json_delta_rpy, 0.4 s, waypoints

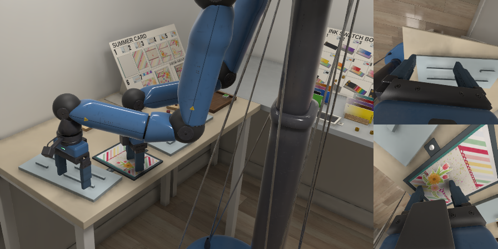R 343 123 21, -1 0 -100, 78 -63 0, 66. L 422 341 72, 0 0 -100, 97 -23 0, 94. Base. Camera -244 1160 810, 32 -82 -48, -92 -39 5

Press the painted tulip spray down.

{"right": {"position": {"x": -13.6, "y": 26.8, "z": 8.0}, "rotation": {"roll": 0.3, "pitch": -0.6, "yaw": 0.0}}, "left": {"position": {"x": 0.3, "y": -0.5, "z": 0.0}, "rotation": {"roll": -0.2, "pitch": -0.4, "yaw": 0.5}}, "base": {"forward": 0.0, "left": -0.2, "turn_left": 0.0}}
